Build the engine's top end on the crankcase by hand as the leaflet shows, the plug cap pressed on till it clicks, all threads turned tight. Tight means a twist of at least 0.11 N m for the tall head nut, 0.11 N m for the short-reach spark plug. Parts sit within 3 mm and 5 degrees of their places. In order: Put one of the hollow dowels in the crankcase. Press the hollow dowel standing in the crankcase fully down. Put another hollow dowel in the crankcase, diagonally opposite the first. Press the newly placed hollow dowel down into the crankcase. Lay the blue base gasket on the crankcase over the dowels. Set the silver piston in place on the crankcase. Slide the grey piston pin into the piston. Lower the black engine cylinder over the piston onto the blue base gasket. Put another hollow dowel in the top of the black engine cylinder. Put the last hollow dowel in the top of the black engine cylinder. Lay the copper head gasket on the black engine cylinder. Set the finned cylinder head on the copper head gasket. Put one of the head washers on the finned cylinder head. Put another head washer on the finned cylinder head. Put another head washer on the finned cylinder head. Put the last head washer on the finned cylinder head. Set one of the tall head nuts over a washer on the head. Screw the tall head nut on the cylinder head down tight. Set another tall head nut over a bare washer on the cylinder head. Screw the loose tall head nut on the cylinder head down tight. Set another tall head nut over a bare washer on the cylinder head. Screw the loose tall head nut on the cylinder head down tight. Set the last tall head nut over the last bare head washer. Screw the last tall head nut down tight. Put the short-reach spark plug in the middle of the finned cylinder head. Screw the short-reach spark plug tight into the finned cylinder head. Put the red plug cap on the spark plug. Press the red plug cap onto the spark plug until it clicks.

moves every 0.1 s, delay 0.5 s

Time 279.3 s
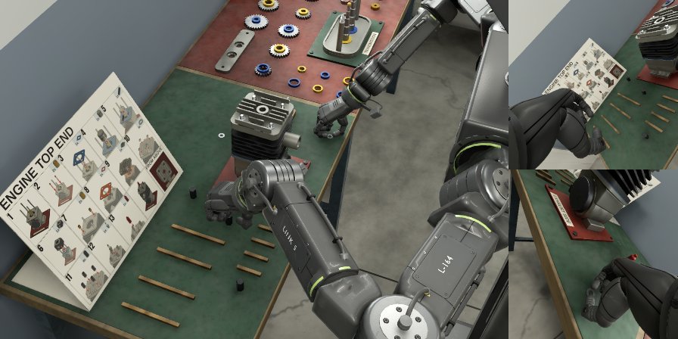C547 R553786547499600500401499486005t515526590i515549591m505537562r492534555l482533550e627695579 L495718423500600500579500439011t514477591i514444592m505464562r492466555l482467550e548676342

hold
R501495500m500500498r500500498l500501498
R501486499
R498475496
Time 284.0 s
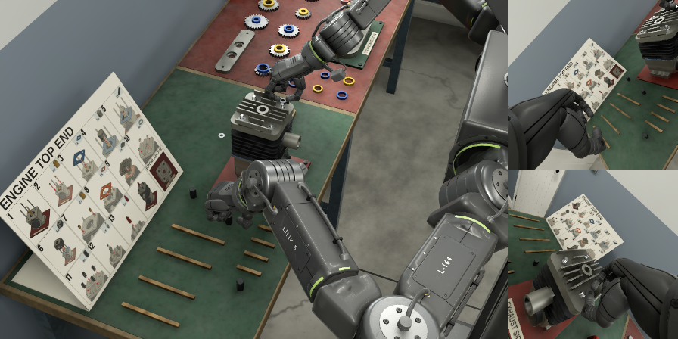C547 R519729516488599500401488494004t515526591i515549592m505536557r492535551l482534545e599673572 L495718423500600500579500439011t514477591i514444592m505464562r492466555l482467550e548676342

R501503500
R501503500
R501503500
hold
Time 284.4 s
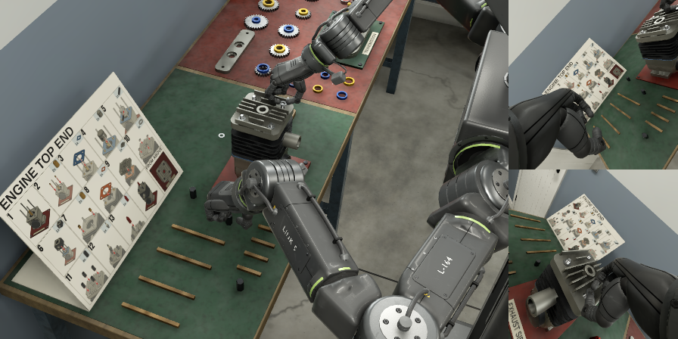C547 R519730515488599499401488494004t515526591i515549592m505536557r492535551l482534545e598674572 L495718423500600500579500439011t514477591i514444592m505464562r492466555l482467550e548676342

hold
hold
Rt500502499i500497498
Rt500501500i500499500
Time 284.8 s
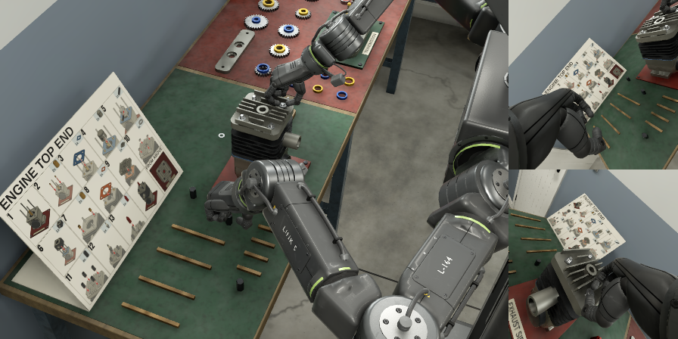C547 R519731515488599499401488494004t515526591i515549592m505536557r492535551l482534545e598675572 L495718423500600500579500439011t514477591i514444592m505464562r492466555l482467550e548676342

Rt500499500i500501500
Ri500502500
Rt500498500i500503500
Rt500497500i500503500
Rt500496500i500504500
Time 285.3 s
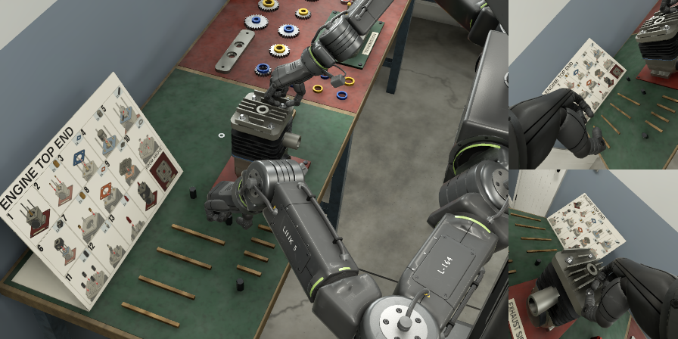C547 R519732515488599499401488494004t515525591i515549592m505536557r492535551l482534545e598675572 L495718423500600500579500439011t514477591i514444592m505464562r492466555l482467550e548676342

Rt500499500i500504500
hold
Ri499503501
hold
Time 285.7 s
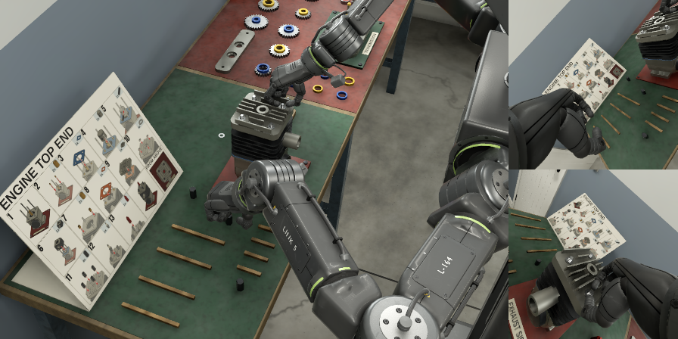C547 R519732515488599499401488494006t515524591i515550592m505536557r492535551l482534545e598675572 L495718423500600500579500439011t514477591i514444592m505464562r492466555l482467550e548676342

hold
R502491501t500497500i499506500m500500502r500500501l500500501
R502482503t499497500i499506499m500500504r500499503l500500502
R501476514500499499500i499503499m500500504l500500502
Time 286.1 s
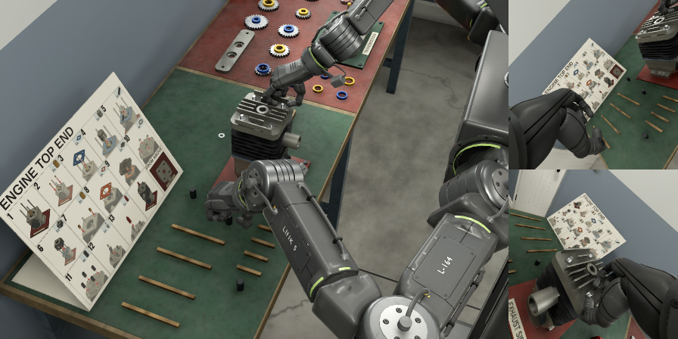C547 R519732515488599499401488494010t515522591i515554592m505536557r492535551l482534545e598675572 L495718423500600500579500439011t514477591i514444592m505464562r492466555l482467550e548676342

R500474528i500499500m500500503r500499503
R498474544500499498500i500498500l501499503
R495478553500499498500e526489508
R486497552500498497500l500500501
R476519543500498497500l500500501
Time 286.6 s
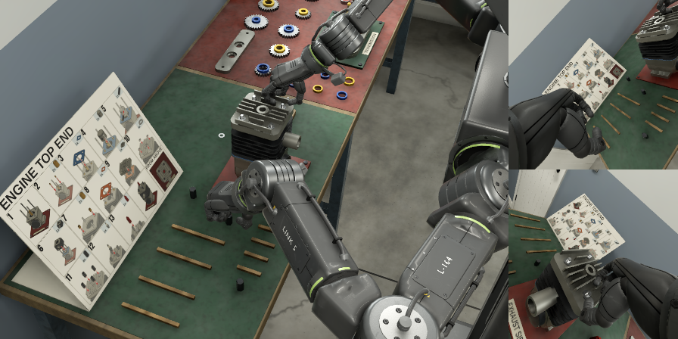C547 R519731515488599499401488494014t515521591i514559592m505536558r492535552l482534546e598674572 L495718423500600500579500439011t514477591i514444592m505464562r492466555l482467550e548676342

R469540531500498497500
R466552521501499497500
R465558515501499498500
R466560512501499498500e461526483
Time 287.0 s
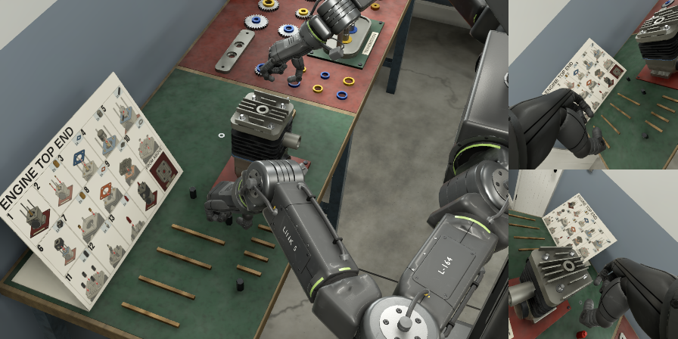C547 R519723525490599499401490493016t514520591i514559592m505536562r492534555l482533549e606670575 L495718423500600500579500439011t514477591i514444592m505464562r492466555l482467550e548676342

R466561511501498498500e460527479
R466561510
R465561511501498499500
R465561510501499498500
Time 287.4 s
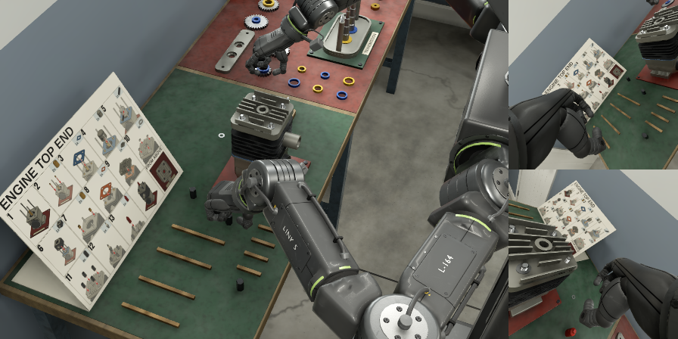C547 R509731539494600499401494490015t514520591i514559592m505536562r492534555l482533550e602674574 L495718423500600500579500439011t514477591i514444592m505464562r492466555l482467550e548676342

R467559510501499498500
R470556509
R480548506500499499500
R490538502
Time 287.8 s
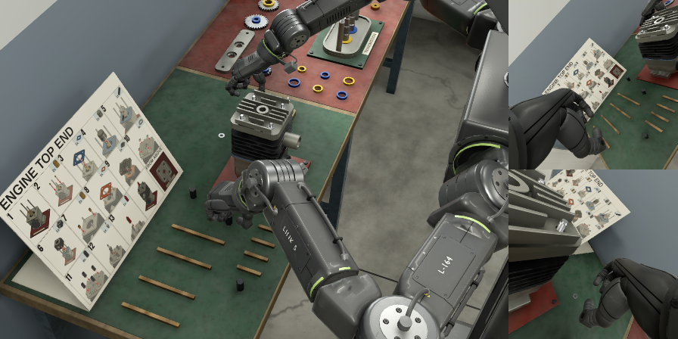C547 R498751543497600499401497488015t514520591i514559592m505536562r492534555l482533550e589682568 L495718423500600500579500439011t514477591i514444592m505464562r492466555l482467550e548676342

R497524500
hold
hold
hold
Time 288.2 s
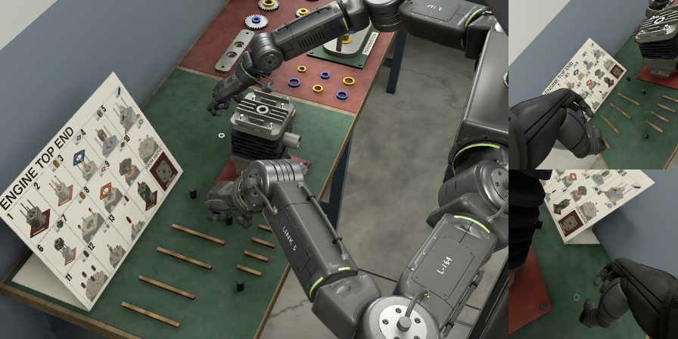C547 R486770547500600500401500487015t514520591i514559592m505536562r492534555l482533550e578697557 L495718423500600500579500439011t514477591i514444592m505464562r492466555l482467550e548676342

hold
hold
hold
hold
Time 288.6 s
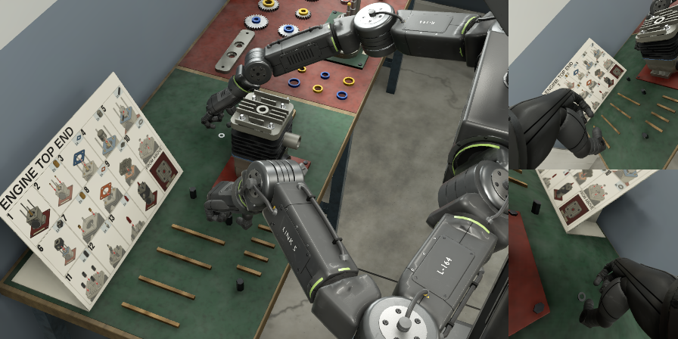C547 R483779548501600499401501486015t514520591i514559592m505536562r492534555l482533550e574706549 L495718423500600500579500439011t514477591i514444592m505464562r492466555l482467550e548676342

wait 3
R502506500e497504490 Le498494501
R502512500501501501500
R502517500
R501516500
R501512499
hold
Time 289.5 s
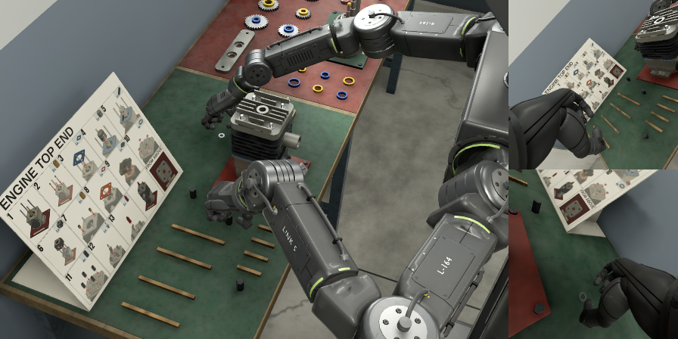C547 R483780547501600500401500486015t514520591i514559592m505536562r492534555l482533550e574706549 L495718423500600500579500439011t514477591i514444592m505464562r492466555l482467550e548676342

hold
hold
hold
Rt501505500i501495500
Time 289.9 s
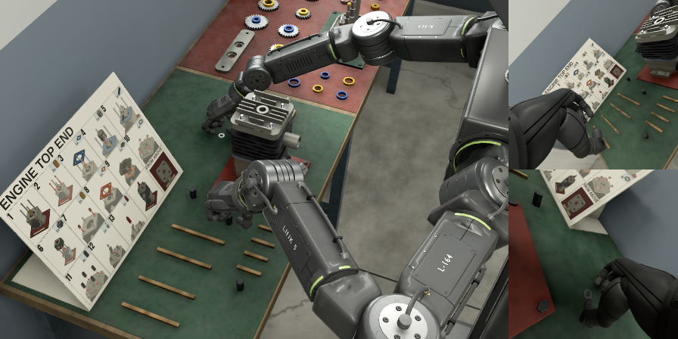C547 R483785548500600500401500487015t514520591i514559592m505536562r492534555l482533550e573709545 L495718423500600500579500439011t514477591i514444592m505464562r492466555l482467550e548675342

R503499501
hold
Ri500495500
R502499500t500502500
Ri501495501
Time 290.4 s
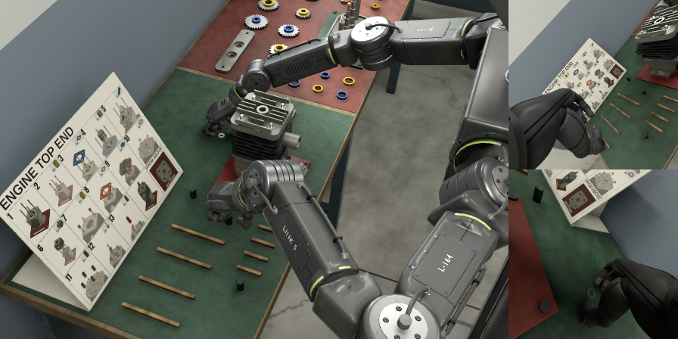C547 R483786547500600500401500487015t514520591i514559591m505536562r492534555l482533550e572710543 L495718423500600500579500439011t514477591i514444592m505464562r492466555l482467550e548675342

R502500499t500503499i501495500
Rt500503500i501495500
Rt500499500i500499500
Rt500502498i500497498l500500499
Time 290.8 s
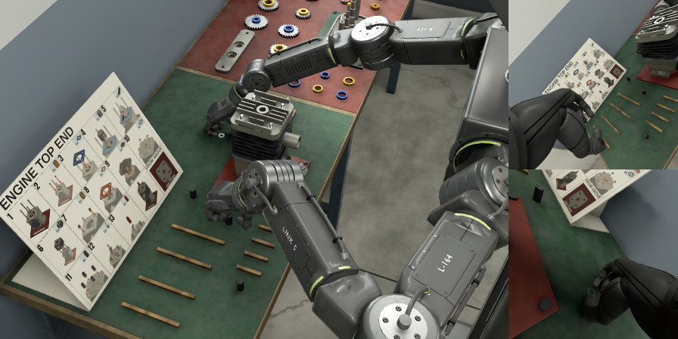C547 R483786548500600501401500487008t515524591i515553591m505536562r492534555l482533550e573710544 L495718423500600500579500439011t514477591i514444592m505464562r492466555l482467550e548675342

Rt500503497i500496497m500500497r500500497l500500498
Rt500504498
Ri501495498l501500498
Ri501495499m500500497r500500498l501500498
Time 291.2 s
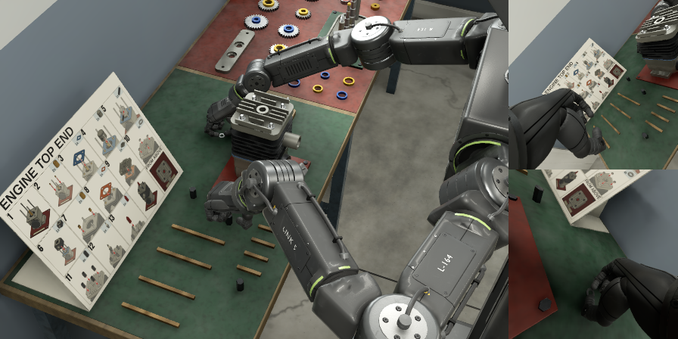C547 R483786548500600501401500487004t515526591i516549592m505536562r492534555l482533550e573710544 L495718423500600500579500439011t514477591i514444592m505464562r492466555l482467550e548675342

Rr500500498
hold
Rt500505498m500500498r500500498l500500498
hold
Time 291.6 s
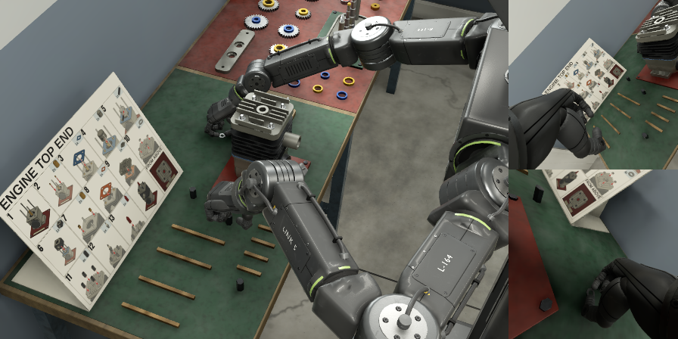C547 R483786547500600500401500487004t515526590i515549591m506536560r492534553l482533549e573710544 L495718423500600500579500439011t514477591i514444592m505464562r492466555l482467550e548675342

hold
R502489500m500501499r499501499l500501499
R504478499
R511464498500501500500
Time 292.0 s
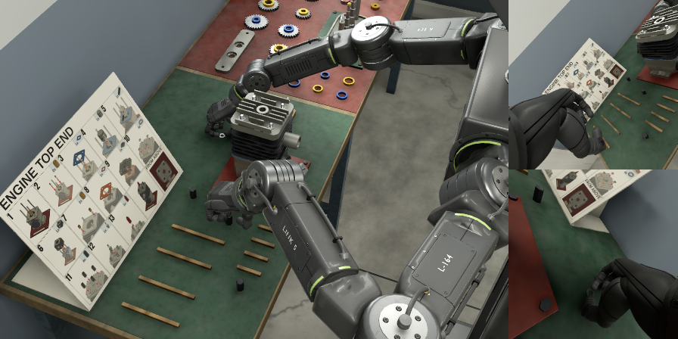C547 R483786547500600500401500487004t515526590i516549592m506536557r492534551l483533547e573710544 L495718423500600500579500439011t514477591i514444592m505464562r492466555l482467550e548675342

R520456495500502499500
R530448493499503498500
R535442491499504497500e525447538
R538438491499505496500
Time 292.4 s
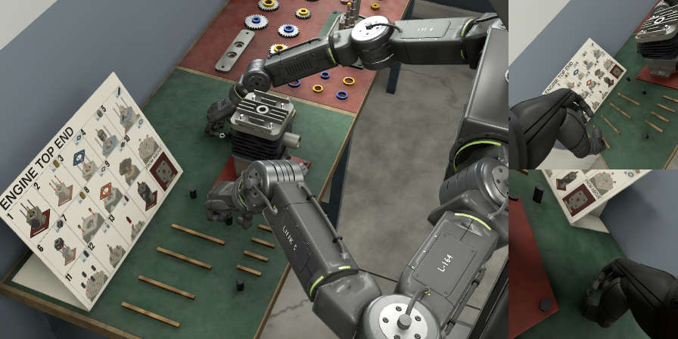C547 R483786547500600500401500487004t514526590i516549592m506537555r492534549l482533545e573710544 L495718423500600500579500439011t514477591i514444592m505464562r492466555l482467550e548675342

R539436490499505496500
R538436489499505496500
R536436487500505496500e529460518
R528437479500505496500
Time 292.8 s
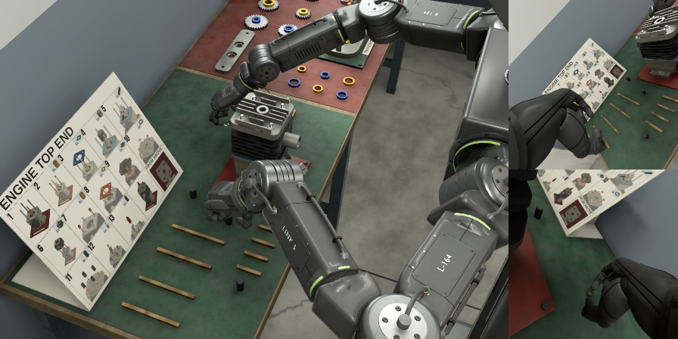C547 R487773546500600501401500489004t514526590i516548592m506537555r491534549l482534545e578698556 L495718423500600500579500439011t514477591i514444592m505464562r492466555l482467550e548675342

R519440470500505496500
R506447459500505496500
R496457454500504496500
R492476461500503497500e477483482
